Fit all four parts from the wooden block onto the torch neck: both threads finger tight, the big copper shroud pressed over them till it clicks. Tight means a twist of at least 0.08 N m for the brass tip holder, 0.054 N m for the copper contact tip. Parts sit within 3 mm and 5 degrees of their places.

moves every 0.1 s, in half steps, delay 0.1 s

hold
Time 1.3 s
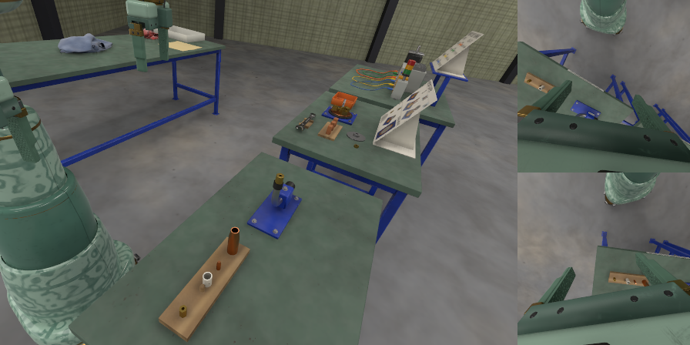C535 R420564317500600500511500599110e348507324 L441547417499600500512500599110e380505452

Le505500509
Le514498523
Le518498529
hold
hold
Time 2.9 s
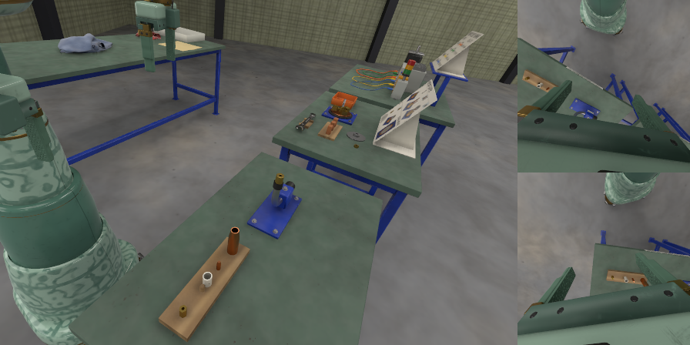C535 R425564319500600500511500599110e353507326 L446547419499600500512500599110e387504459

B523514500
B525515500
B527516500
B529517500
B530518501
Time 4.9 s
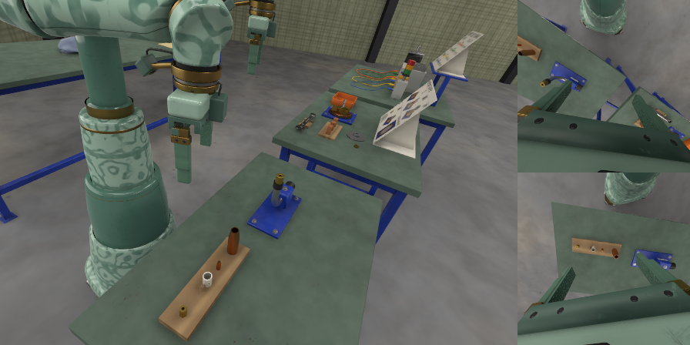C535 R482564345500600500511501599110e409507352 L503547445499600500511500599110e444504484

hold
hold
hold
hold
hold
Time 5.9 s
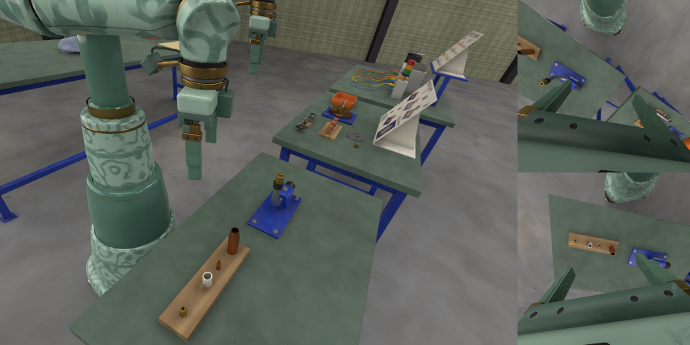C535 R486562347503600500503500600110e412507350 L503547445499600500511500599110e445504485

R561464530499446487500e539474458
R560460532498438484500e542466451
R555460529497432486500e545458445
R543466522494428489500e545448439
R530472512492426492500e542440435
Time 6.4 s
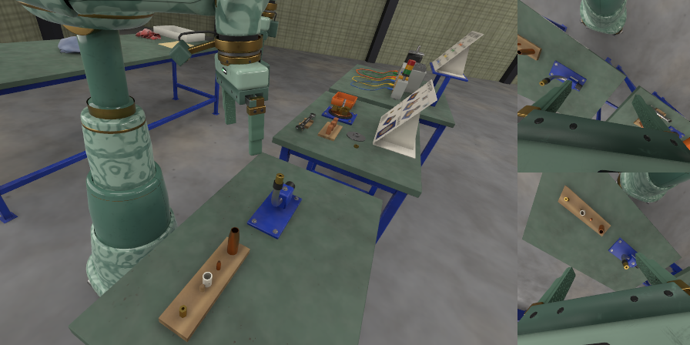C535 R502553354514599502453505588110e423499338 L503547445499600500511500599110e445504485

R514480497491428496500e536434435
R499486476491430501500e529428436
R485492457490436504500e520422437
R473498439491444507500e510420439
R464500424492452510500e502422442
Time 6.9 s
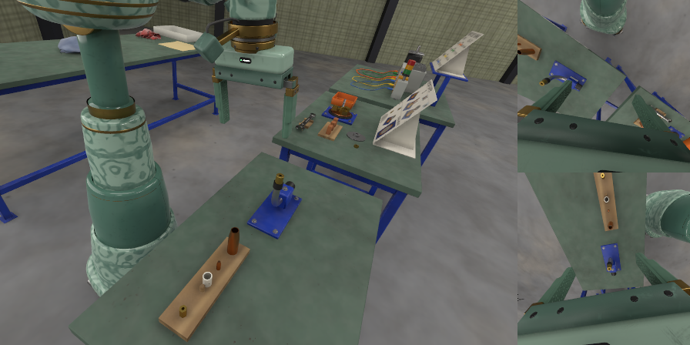C535 R504548351514599502409512539110e432480321 L503547445499600500511500599110e445504485

R458500415494458510500e494424448
R450500412495466511500e484432454
R448498413496474509500e477440462
R449496420499482508500e476448468
R451496430500486506500e474456474
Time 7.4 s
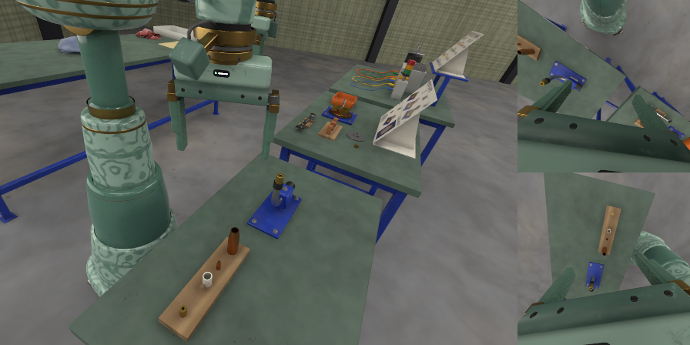C535 R492548328504600500400504503110e429461308 L503547445499600500511500599110e445504485

R457496441500490504500e478464480
R465496455500494504500e480474485
R476498468e489482491
R487500484499498502500
hold
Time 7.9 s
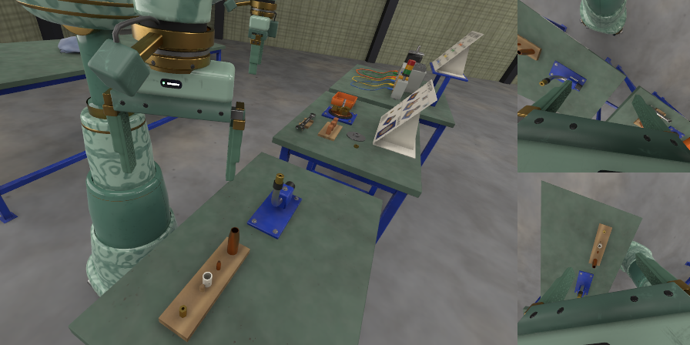C535 R482548314500600500400500495110e423452303 L503547445499600500511500599110e445504485

R498498499
hold
hold
R499500502
R499504502 L500504500
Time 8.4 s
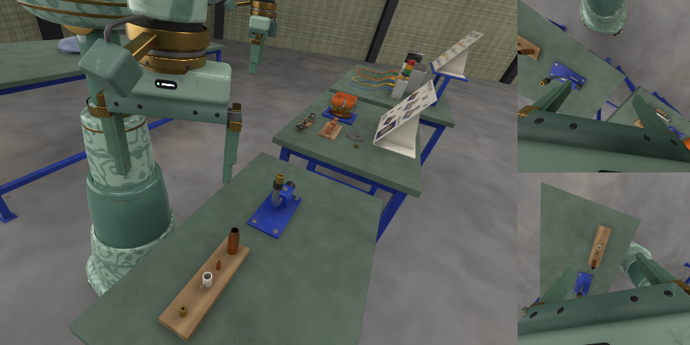C535 R481548313500600500400500495110e423452303 L503547445499600500511500599110e445504485

R500512500e496518500 L500512500e500514500
R500520500e494532500 L499520502e499526497
R497528501e494538500 L497528501e499532497
R500534500e496542500 L498534499e500534500
R498544499e497548501 L500542500e501538503
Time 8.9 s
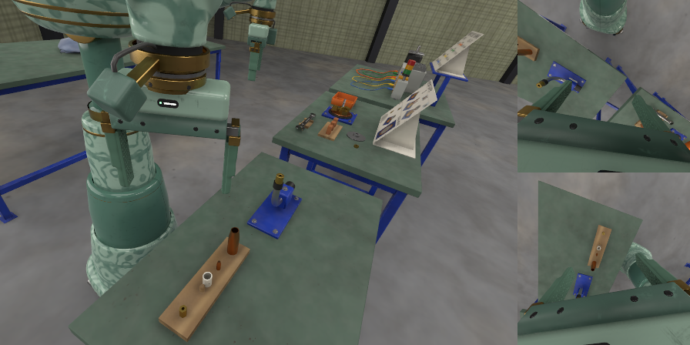C535 R481553313500600500400500495110e422458303 L503552445499600500511500599110e444509485

R500548500e499550502 L502548501e503540503
R501546503e497548501 L500546500e501542503
R499544502e497548501 L500544500e499542502
R499540502e496546500 L497540501e500542500
R500542500e497546501 L497542501e499542502
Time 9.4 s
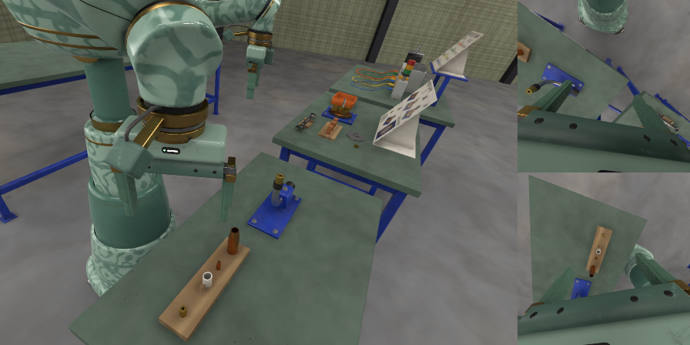C535 R482566313500600500400500494110e422471303 L503565445499600500511500599110e445520485

R500540500e498544499 L500540500e500542500
R500538500e496542498 L500540500e501542498
R499540502e496544498 L500540500e500542500
R497544501e497546501 L500544500e500542500
R498542499e498544499 L500540500e500542500
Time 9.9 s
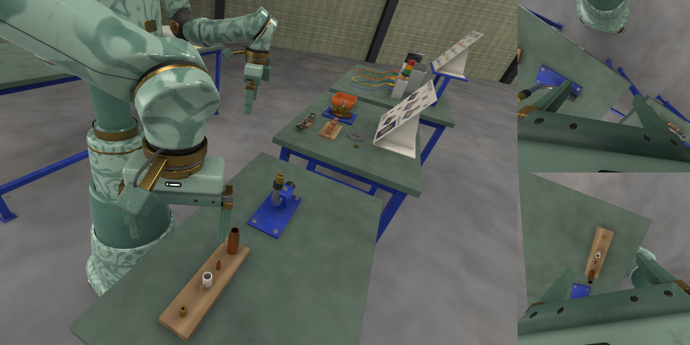C535 R482577313500600500400500494110e421483303 L503577445499600500511500599110e445531485

R500542500e498544499 L497540501e500542500
R500540500e498544499 L499540502e500542500
R499538502e498542499 L500540500e501542498
R499540502e498544499 L500540500e501542498
R500540500e498544499 L500540500e500542500
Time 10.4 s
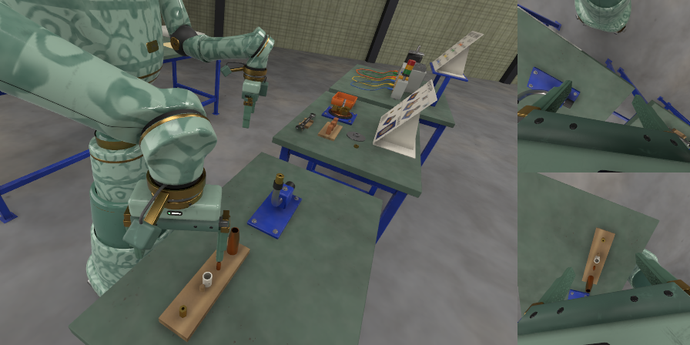C535 R481589313500600500400500494110e421495303 L503588445499600500511500599110e445543485

R500540500e498544499 L499542502e500542500
R498538499e498542499 L499540502e500542500
R498540499e498542499 L498540499e500542500
R500542500e500542500 L498540499e500542500
R499540502e500544500 L500540500e500542500
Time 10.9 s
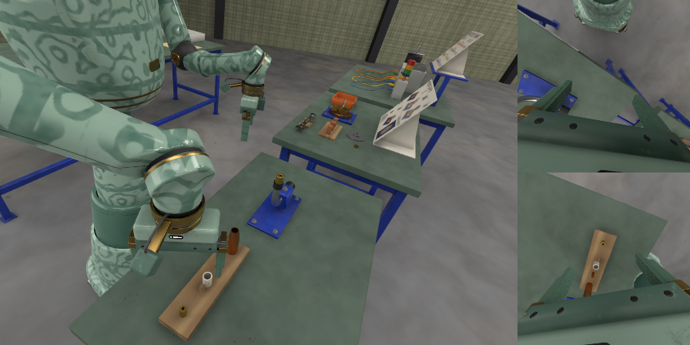C535 R481600313500600500400500494110e420507303 L503599445499600500511500599110e445555485

R500538500e498542499 L499540502e501542498
R500538500e499540497 L500538500e501542498
R497538501e499542497 L500538500e501542498
R498540499e498544499 L500540500e500542500
R500540500e500544500 L499540502e500542500
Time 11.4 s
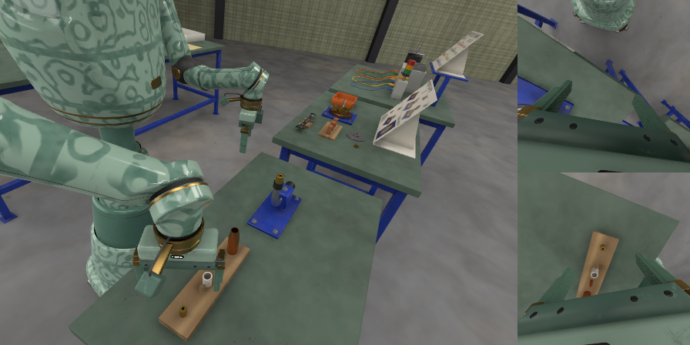C535 R481611313500600500400500494110e420519303 L503610445499600500511500599110e445566485

R501538503e501542498 L499538502e500542500
R499536502e499540497 L500536500e501542498
R498532499e497538497 L498532499e500542496
R500526500e495534496 L500524500e499540493
R500516500e497524497 L500516500e500526496
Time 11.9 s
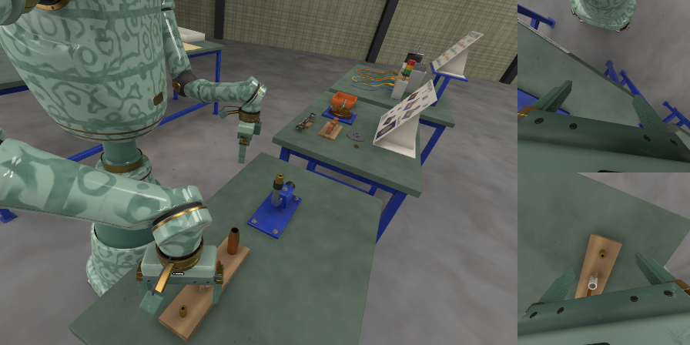C535 R481621313500600500400500494110e419530302 L503620445499600500512500599110e445578485

Re498512499 L500508500e501510498
hold
R499502502
hold
hold
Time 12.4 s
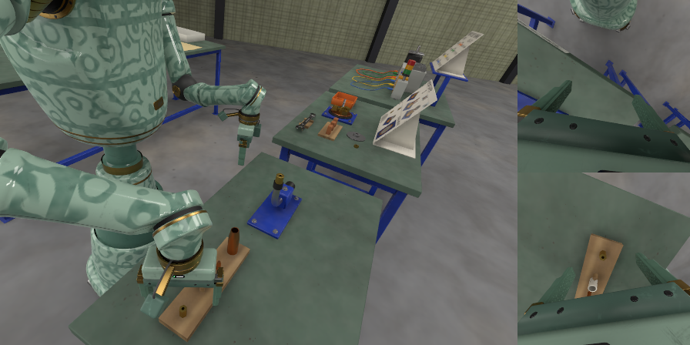C535 R481622313500600500400500494110e419533302 L503622445499600500511500599110e445581484

R498502499500500500460
R499508497500500500460
R500516496502502501460
R500526494502502501461
R500532494501502498500
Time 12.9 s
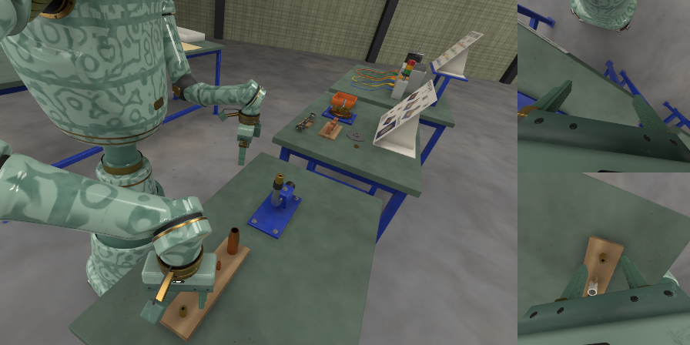C535 R481625312500600500400500495046e419535302 L503622445499600500511500599110e445581484

R499530497
R498522499500502500500
R500510500
R500502500
hold
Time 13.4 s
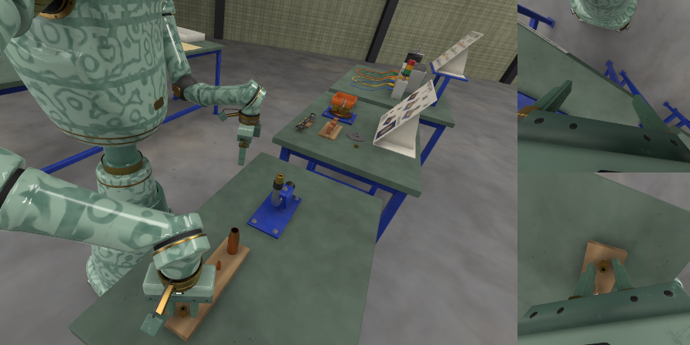C535 R482631312500600501400500496031e421538304 L503622445499600500511500599110e445581484

R498500499500500500478
hold
hold
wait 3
R500488500
R500472500500498500500
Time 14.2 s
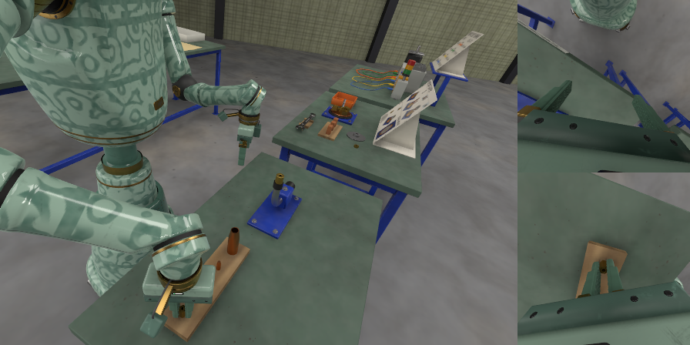C535 R481631311500600501400500496013e421538304 L503622445499600500511500599110e445581484

R501454503500486500500
R501440503500472500500
R503424508500456500500
R511412515500444500500
R515412526500438500500
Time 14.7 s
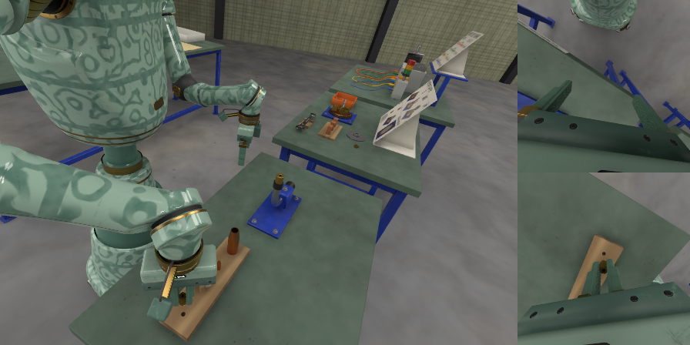C535 R482617312500600500403500476013e418531301 L503622445499600500511500599110e445581484

R522416535502438501500
R529422545502438501500
R535432556500436500500
R539442562500436500500
R543450568500438500500
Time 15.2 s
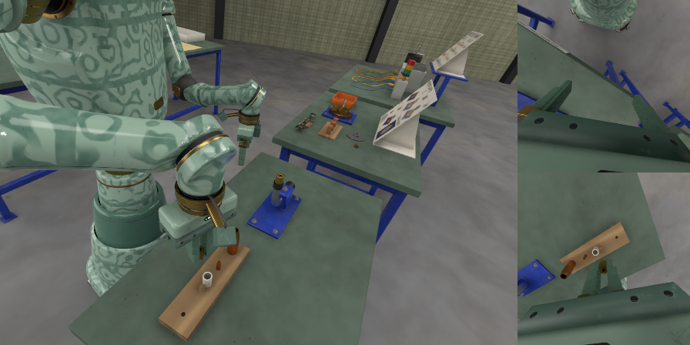C535 R489596323500600500433501426013e421527300 L503622445499600500511500599110e445581484

R545460573500438500500
R546466576500438500500
R547474578500438500500
R547480578501438498500
R549484579501438498500
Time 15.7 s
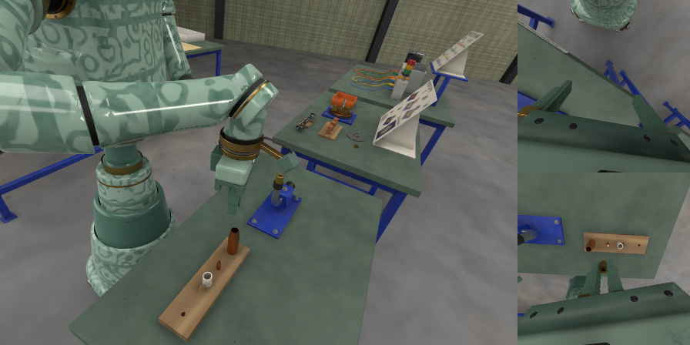C535 R501585342499600500486500401013e438531308 L503622445499600500511500599110e445581484

R549488579501438498500
R548492581501438498500
R548494581501438498500
R548496581501438498500
R549500579501440498500
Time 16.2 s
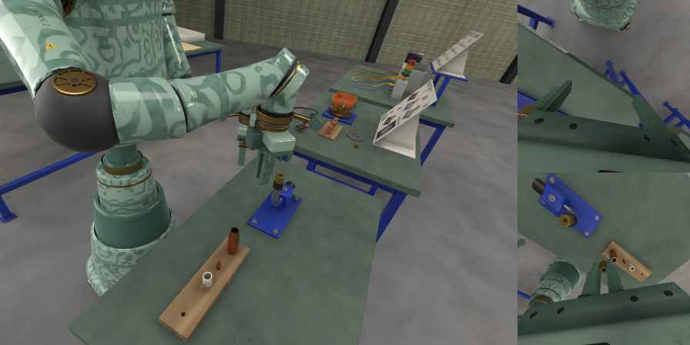C535 R515582364500600501545501411013e456535323 L503622445499600500511500599110e445581484

R546504576499452497500
R541508567499466497500
R528514547501482498500
R515518526
R504512510501500498500
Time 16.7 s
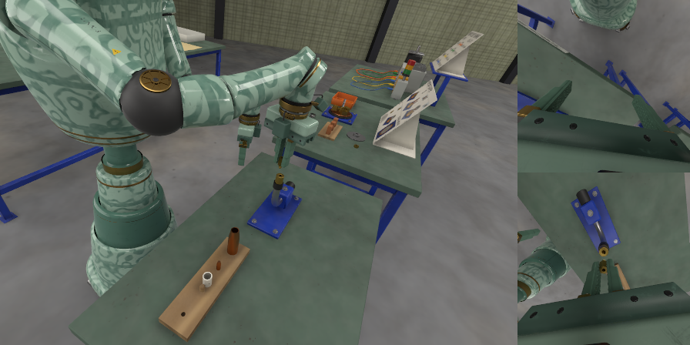C535 R527584382499600500576501435013e468537341 L503622445499600500511500599110e445581484

hold
hold
hold
R502506496
R503512493
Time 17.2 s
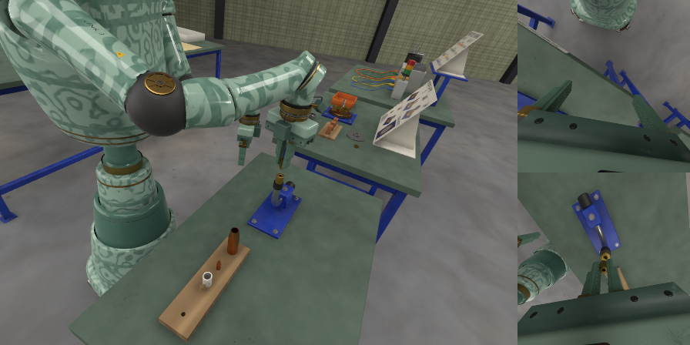C535 R527586384500600500576500435013e469539342 L503622445499600500511500599110e445581484

R502514496
R500516500
R500514500
R500512500
R498510499
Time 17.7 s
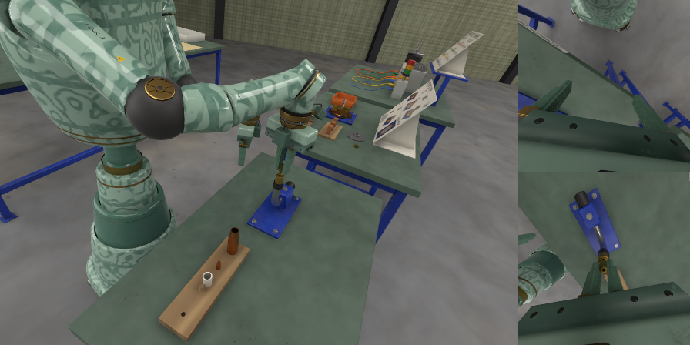C535 R528590383500600500576500435013e468541343 L503622445499600500511500599110e445581484

R498508499
hold
hold
R500504500499536502500
R500504500499574502500
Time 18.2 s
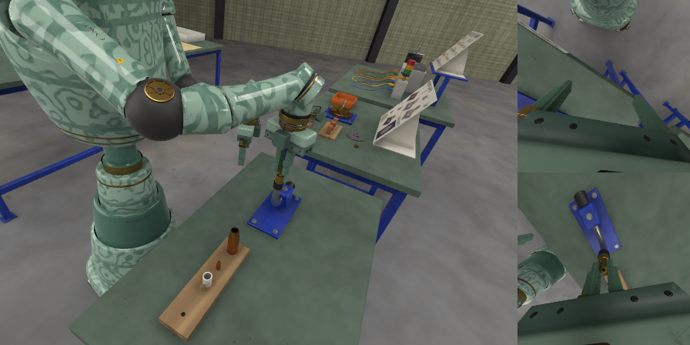C535 R528591383500600501576500435013e468541343 L503622445499600500511500599110e445581484

R501504498500594500500
R501504498500604500500
R501504498499610502500
R501504498499612502500 L500500500
R499504497499612502500
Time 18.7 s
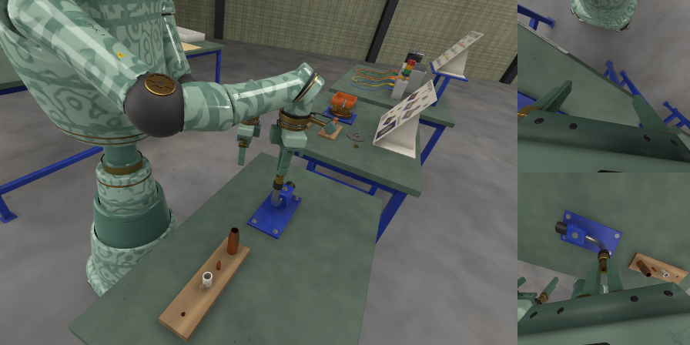C535 R528591383500600500500500400013e468539342 L503622445499600500511500599110e445581484

R499504497500612500500
R499504497500612500500
R499504497499610502500
R499504497499610502500
R499504497499612502500
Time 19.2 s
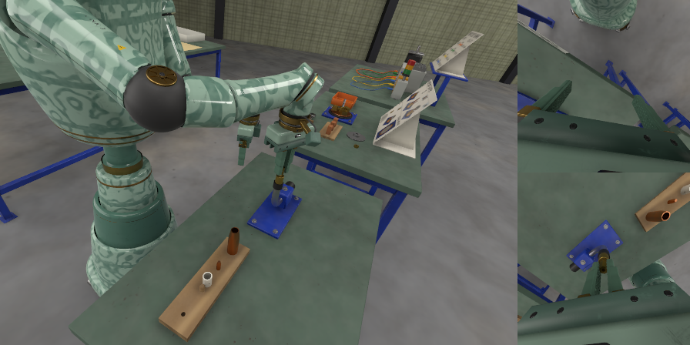C535 R528591383500600500414500450013e469536341 L503622445499600500511500599110e445581484

R499504497499612502500
R499504497500612500500
R499504497500612500500
R499504497501610503500
R499504497501610503500
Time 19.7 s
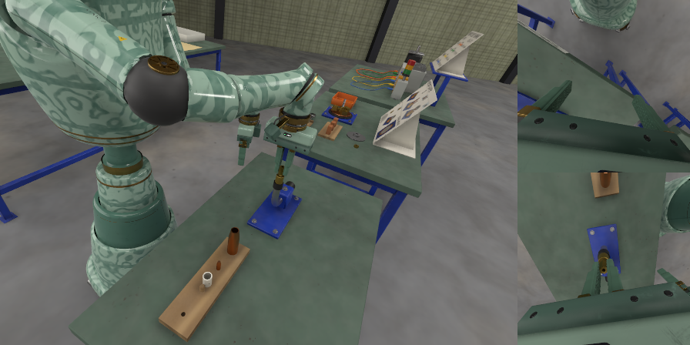C535 R528591383501600500413500550013e470533340 L503622445499600500511500599110e445581484

R497504497499612502500
R497504497499612502500
R497504497499612502500
R497504497499610502500
R497504497499610502500
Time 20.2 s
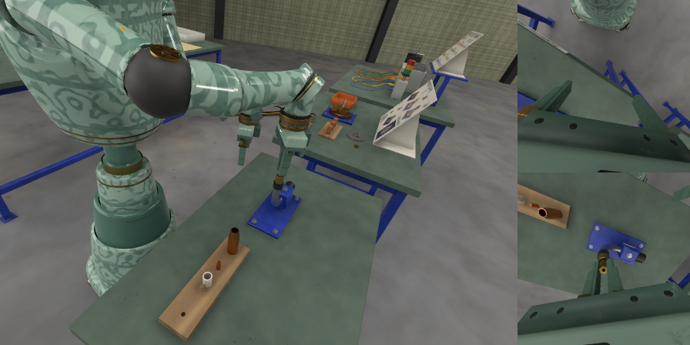C535 R528591383500600500499500600013e471529339 L503622445499600500511500599110e445581484

R499504497499612502500
R498504499500610500500
R498504499500600500500
R499504497502586501514
R499504497500552500509
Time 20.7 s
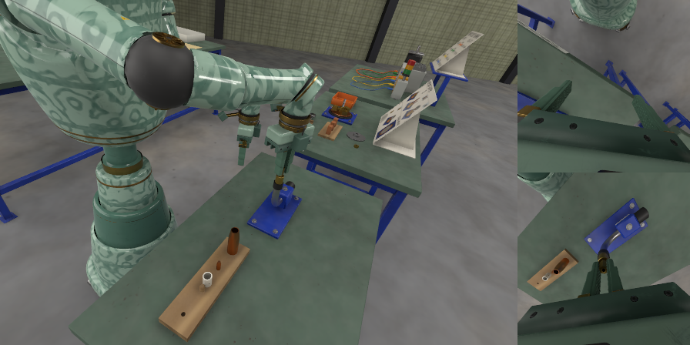C535 R528591383500600500584500554013e472526339 L503622445499600500512500599110e445581484

R498502499500518500500
hold
hold
hold
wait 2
R500498500500464500500
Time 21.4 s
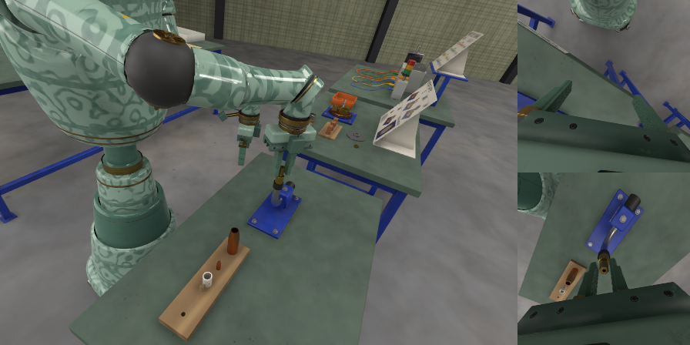C535 R528592383500600500594500534022e472525339 L503622445499600500511500599110e445581484

R500498500500426500500
R499500502500406500500
R499498502500396500500
R500498500500392500500
R498500499501390498500
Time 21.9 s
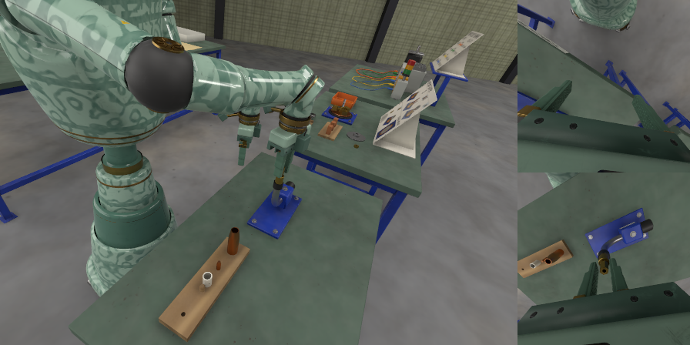C535 R528592383500600500554500584022e471528339 L503622445499600500511500599110e445581484

R498498499501390498500
R498498499500390500500
R500498500500390500500
R500500500499390497500
R499500502499390497500
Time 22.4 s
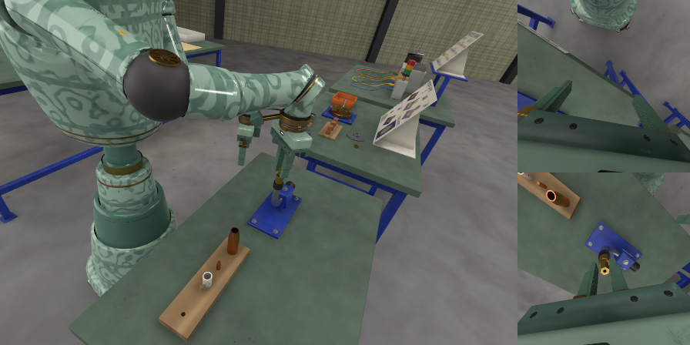C535 R528592383500600501454499589022e470531340 L503622445499600500511500599110e445581484

R499498502500392500500
R500498500500392500500
R498500499500390500500
R499498502501390498500
R499498502501390498500
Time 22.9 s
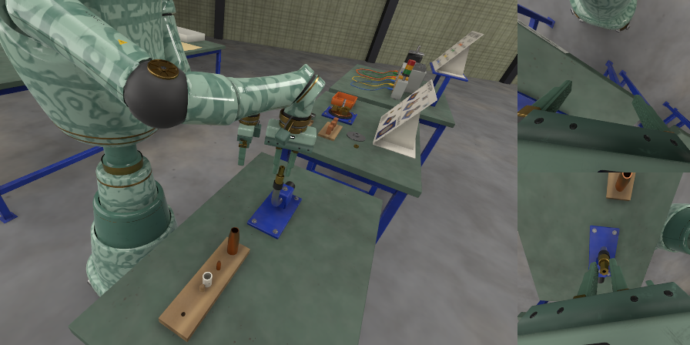C535 R528592383499600500400499505022e469534340 L503622445499600500511500599110e445581484

R498500499501390498500
R500498500499390497500
R500498500498390499500
R500500500500390500500
R500500500501392498500
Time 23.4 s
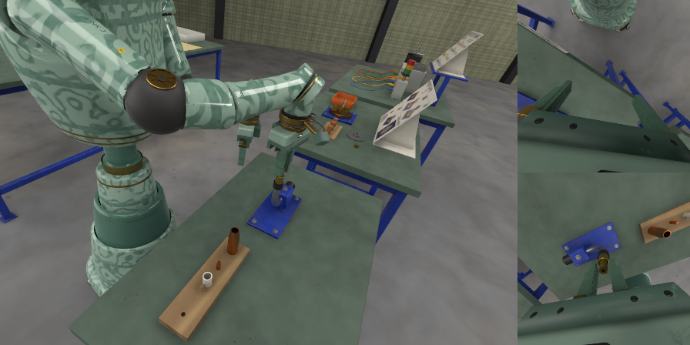C535 R528591383500600500446500416022e469537342 L503622445499600500511500599110e445581484

R498498499501392498500
R497498501500390500500
R499498502500392500500
R500498500501400498500
R500500500501416498500
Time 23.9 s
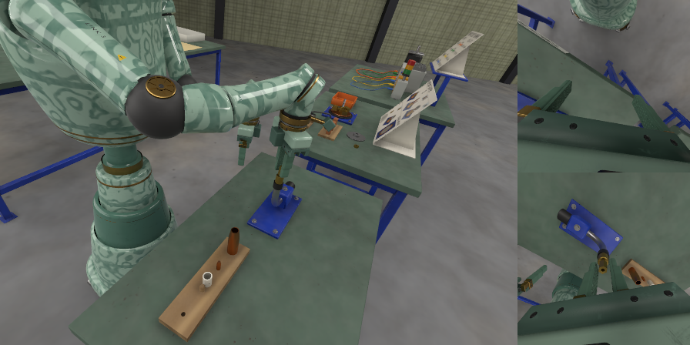C535 R528591383499600500544500410022e468540343 L503622445499600500511500599110e445581484

R498500499500450500500
hold
R500498500500498500500
R500498500500500500488
hold
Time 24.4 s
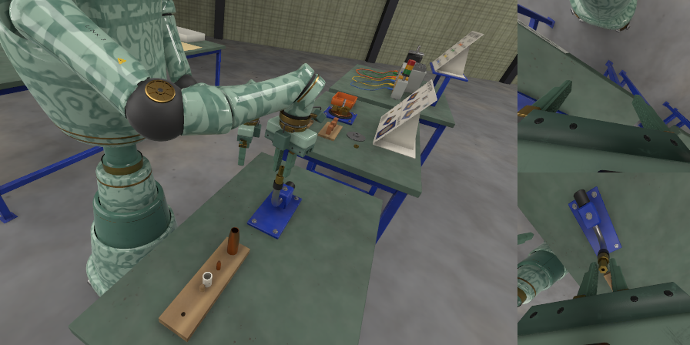C535 R528591383500600500576501435022e468541343 L503622445499600500511500599110e445581484

hold
hold
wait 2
R500500500500536500500
R500500500500574500500
R501500498500596500500
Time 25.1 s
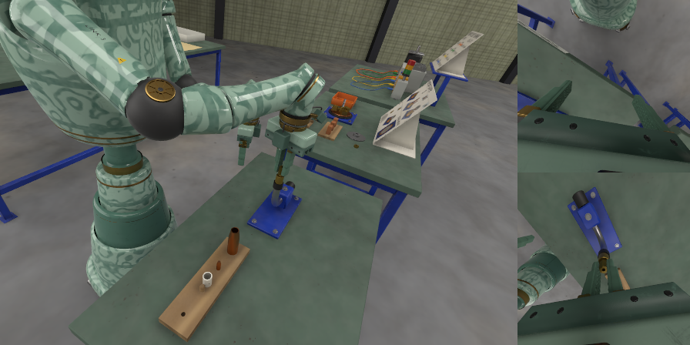C535 R528591383500600500569501428013e468541343 L503622445499600500511500599110e445581484

R501500498500604500500
R501500498499608502500
R501500498499610502500
R501500498500612500500
R501500498498610499500
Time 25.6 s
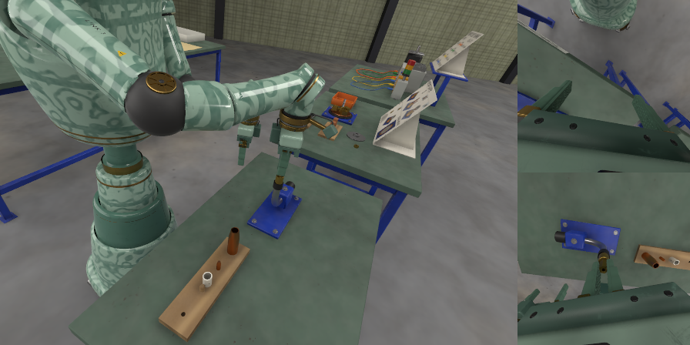C535 R528591383499600501479500402013e469538342 L503622445499600500511500599110e445581484

R499500497499610502500
R499500497499610502500
R499500497499610502500
R500500496500610500500
R500500496499610502500
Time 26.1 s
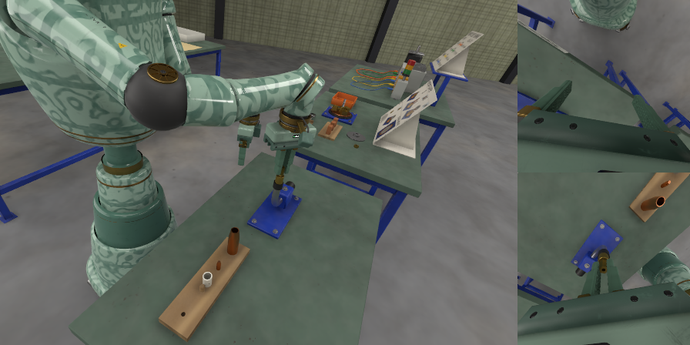C535 R528591383500600501405500469013e469535341 L503622445499600500511500599110e445581484

R499500497499610502500
R499500497497612501500
R499500497499612502500
R499500497499610502500
R497500497499610502500
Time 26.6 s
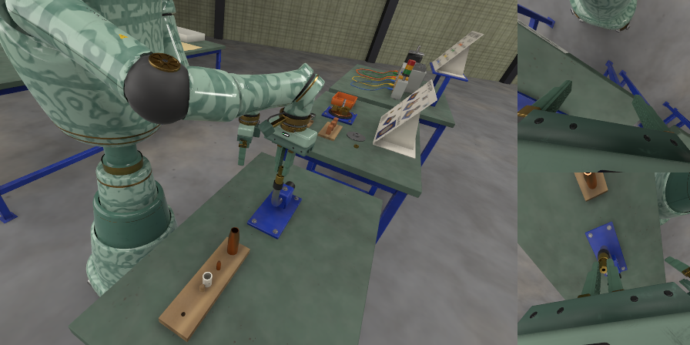C535 R528591383500600501426500567013e470532340 L503622445499600500511500599110e445581484

R497500497499610502500
R497500497499610502500
R497500497499610502500
R499500497499610502500
R499500497499610502500
